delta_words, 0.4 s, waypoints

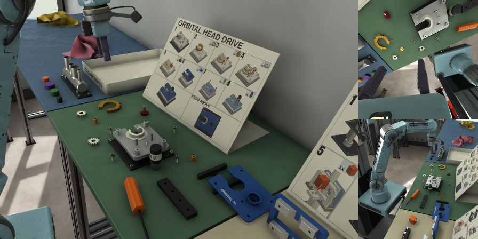R -170 300 790, 17 98 -8, 35 -13 -93, 72. Base. Camera 542, 3 52 85, 100 -5 0

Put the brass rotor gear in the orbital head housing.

R right 1 down 75 away 110 tipnear 1 ccw 27 tipleft 6 B500500500
